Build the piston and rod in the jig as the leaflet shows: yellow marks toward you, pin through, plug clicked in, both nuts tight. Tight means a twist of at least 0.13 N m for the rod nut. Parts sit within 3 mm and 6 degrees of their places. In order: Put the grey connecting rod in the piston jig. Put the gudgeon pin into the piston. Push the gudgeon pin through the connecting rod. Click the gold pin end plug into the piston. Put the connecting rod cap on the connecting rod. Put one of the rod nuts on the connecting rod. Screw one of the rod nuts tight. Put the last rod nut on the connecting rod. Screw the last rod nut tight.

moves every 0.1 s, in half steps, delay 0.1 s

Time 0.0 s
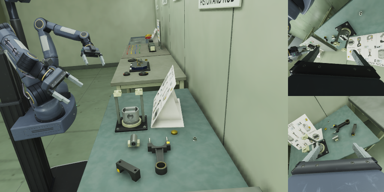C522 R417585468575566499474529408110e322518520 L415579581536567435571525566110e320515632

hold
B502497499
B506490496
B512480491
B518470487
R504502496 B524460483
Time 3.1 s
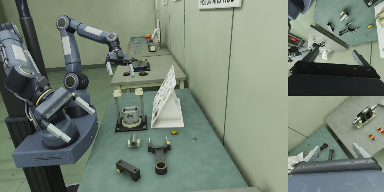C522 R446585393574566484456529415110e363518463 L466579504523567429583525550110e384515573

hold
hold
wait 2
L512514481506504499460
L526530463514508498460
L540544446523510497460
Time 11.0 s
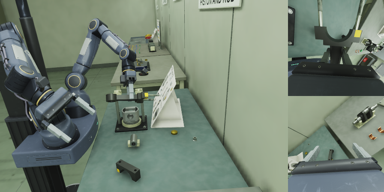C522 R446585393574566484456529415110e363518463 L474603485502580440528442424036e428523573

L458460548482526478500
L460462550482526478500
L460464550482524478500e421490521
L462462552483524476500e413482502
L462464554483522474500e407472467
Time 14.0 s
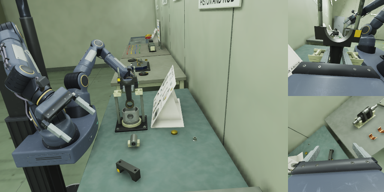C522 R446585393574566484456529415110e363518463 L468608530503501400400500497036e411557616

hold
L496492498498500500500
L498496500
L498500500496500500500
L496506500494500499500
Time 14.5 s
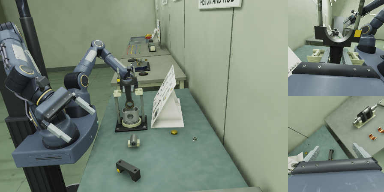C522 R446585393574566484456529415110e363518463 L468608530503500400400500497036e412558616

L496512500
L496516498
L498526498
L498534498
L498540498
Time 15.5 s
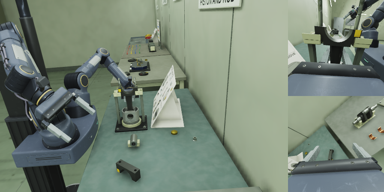C522 R446585393574566484456529415110e363518463 L468623529503498400400500497036e417572620

hold
L498502502500500500510
hold
hold
hold
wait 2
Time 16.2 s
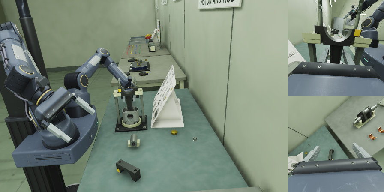C522 R446585393574566484456529415110e363518463 L467623529503498400400500497046e417572620

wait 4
L500500496
hold
hold
hold
L497498526500500500516
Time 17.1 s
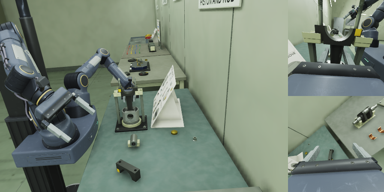C522 R446585393574566484456529415110e363518463 L468623529503498400400500497046e417573620

L496500556502500500500
L497502580510500501500
L498500586518500500500
L501480581528500501500
L503458561534502502500
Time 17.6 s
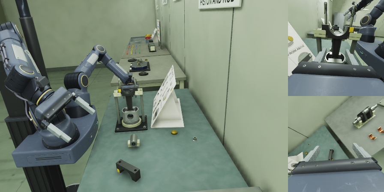C522 R446585394574566484456529415110e363518463 L467623547503507400400500497062e411567620

L510434533538502500500
L513420506538500500500
L513410489538500500500
L512414481536500500500
L513414477536500500500
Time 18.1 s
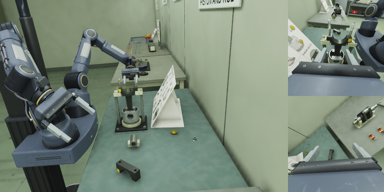C522 R446585393574566484456529415110e363518463 L470604552502541409400500497062e405538605

L514416469536500502500
L513422457536500502500
L510430447538500500500
L506446434538500500500
L503462422538502502500
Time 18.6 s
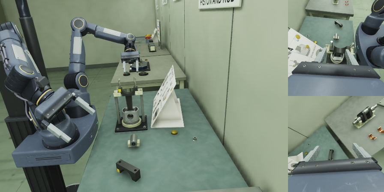C522 R446585393574566484456529415110e363518463 L474584542502570429400500497062e399520583

L502486416536500502500
L502502414536500500500
L500518413536500500500
L500530415536500500500
L499540417538500500500
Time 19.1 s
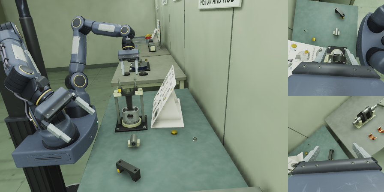C522 R446585393574566484456529415110e363518463 L474584519501590457400500498062e403518579

L499544421538498500500
L499548423538498500500
L499552423538500500500
L500552428536500500500
L498554427536500500500
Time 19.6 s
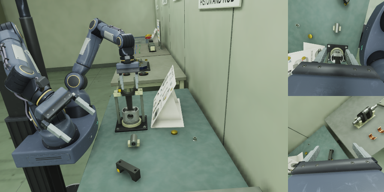C522 R446585393574566484456529415110e363518463 L474597499500600491400499497062e430523571

L498556429538500500500
L500556432536500500500
L498558433536500500500
L497558435536500500500
L499560439536500500500
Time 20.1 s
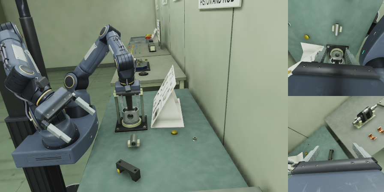C522 R446585393574566484456529415110e363518463 L474612480499597526400499497062e451532539

L499564441536500500500
L498568449536500500500e514582375
L499572460536500500500e507590386
L498580480536502500500
L498584500536502500500
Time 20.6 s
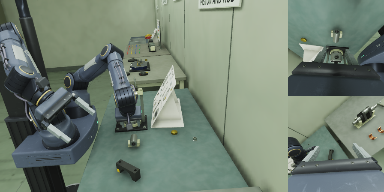C522 R446585393574566484456529415110e363518464 L474631466498582557400500497062e456552505

L496580518532500500500e489570436
L497568524526500499500e487554452
L498536518514500500500e493528477
L499512508
hold
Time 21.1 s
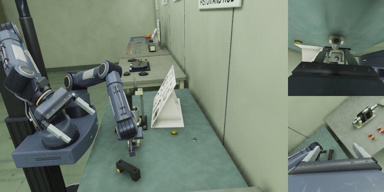C522 R446585393574566484456529415110e363518464 L474647469498566575400500497062e454569490

hold
hold
hold
L498498504
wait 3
L497518508
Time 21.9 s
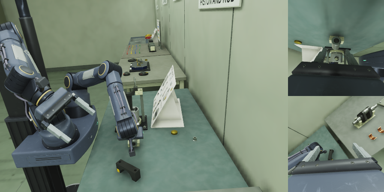C522 R446585393574566484456529415110e363518463 L474647469498567574400500497062e454569490

L499536512498502500500
L500544516
L498540514
L499532512
L499522508
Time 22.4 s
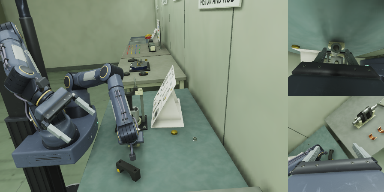C522 R446585393574566484456529415110e363518463 L474656472498567574400500498062e455572490

L499512506
hold
L498498502
hold
L498498502500500500460
L498498502500500500460
L498498502500500498460
hold
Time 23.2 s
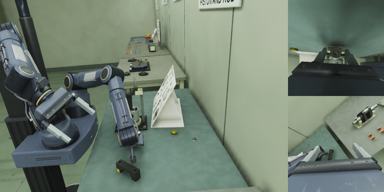C522 R446585393574566484456529415110e363518463 L474659473498567574400500498062e456574490

L500498502500500500460
L500498502500500500460
hold
hold
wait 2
L498476502
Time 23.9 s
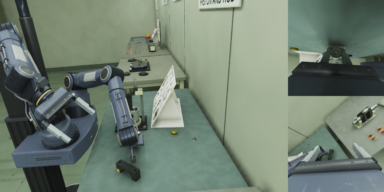C522 R446585393574566484456529415110e363518463 L474659473499567574400501498036e456574490

L497452506
L494438519
L487442539
L482462564
L478488582e517458558
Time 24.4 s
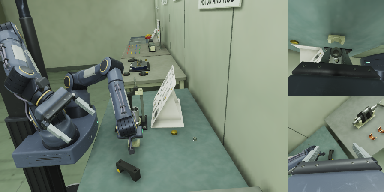C522 R446585393574566484456529415110e363518463 L473648477499567574400501498036e456563495

L478502590502498502500
L480504586
L484502583
L490500569
L494498556
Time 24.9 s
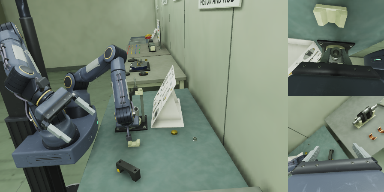C522 R446585393574566484456529415110e363518463 L468648499498567574400500497036e459553510

L495498542
L497496524
hold
hold
L498498500
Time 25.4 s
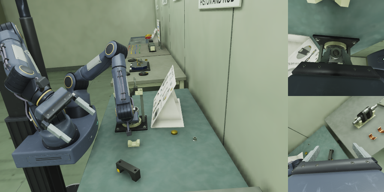C522 R446585393574566484456529415110e363518463 L468648508498567574400500497036e460550516

L498498500502500500500
hold
L498496502
L500496504
L499496508
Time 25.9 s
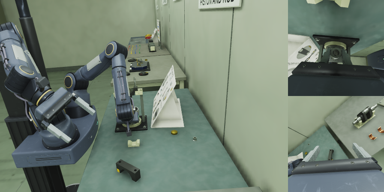C522 R446585393574566484456529415110e363518464 L468648508498567574400500497036e460550516

L499496512
L498496518
L497496524
L497498530
L498498532
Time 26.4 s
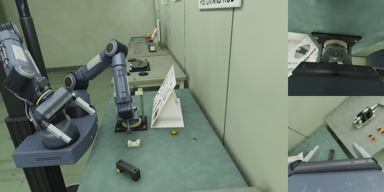C522 R446585393574566484456529415110e363518463 L468648513498567574400500497036e460549518

L499496530
L497496530
L497498524
hold
L498496502
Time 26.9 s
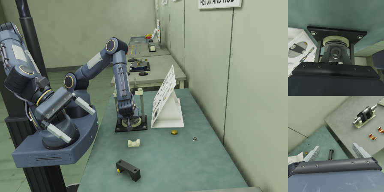C522 R446585393574566484456529415110e363518463 L468648520498567574400500497036e460547523

hold
hold
L498498502500500500510
L498498502500500500507
hold
hold
